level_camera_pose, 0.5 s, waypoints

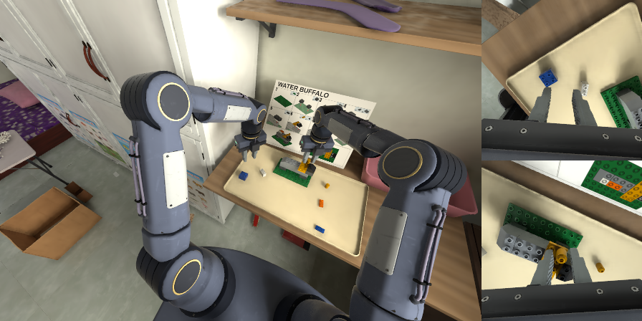R 285 596 485, 0 100 0, 100 0 -1, 25. L 34 569 479, 0 100 0, 91 0 42, 31. Base. Camera 1519, 0 78 63, 100 0 0
R571649371500600500600500499025 L509642370500600500591500542031 B500500500

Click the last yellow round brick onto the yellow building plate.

R588646355500600500598500481032
